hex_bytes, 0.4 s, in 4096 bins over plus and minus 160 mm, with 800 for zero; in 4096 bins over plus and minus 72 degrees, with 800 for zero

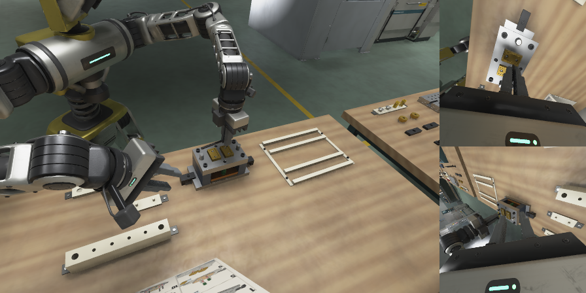R -74 389 290, 56 71 44, -55 71 -44, 28. L 56 469 504, 0 100 0, 53 0 -85, 5. Base. Camera 627, 5 70 71, 100 -8 0

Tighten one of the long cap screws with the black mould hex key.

800800800800800800BF96746D97A98027FA437FFF800800800
